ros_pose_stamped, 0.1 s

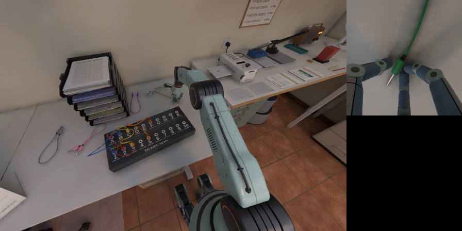R 684 -62 747, 13 7 -99, 44 -90 -1, 15, tips 0 -30 146, 8 4 147, -7 4 146. Base. Camera 54 184 1393, 58 -21 -79, -34 -94 0
pose: {position: {x: 0.6835, y: -0.0619, z: 0.7466}, orientation: {x: -0.971, y: -0.227, z: -0.074, w: 0.020}}
gripper: {position: 0.0155}
thumb: {thumb_x: 0.0000, thumb_y: -0.0301, thumb_z: 0.1463}
index: {index_x: 0.0075, index_y: 0.0043, index_z: 0.1471}
middle: {middle_x: -0.0074, middle_y: 0.0040, middle_z: 0.1462}
base: {forward: 0.0000, left: 0.0000, turn_left: 0.000}

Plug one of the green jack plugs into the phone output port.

pose: {position: {x: 0.6858, y: -0.0617, z: 0.7396}, orientation: {x: -0.971, y: -0.227, z: -0.078, w: 0.020}}
gripper: {position: 0.0152}
thumb: {thumb_x: 0.0000, thumb_y: -0.0300, thumb_z: 0.1463}
index: {index_x: 0.0069, index_y: 0.0043, index_z: 0.1470}
middle: {middle_x: -0.0069, middle_y: 0.0038, middle_z: 0.1460}
base: {forward: -0.0001, left: 0.0001, turn_left: 0.000}
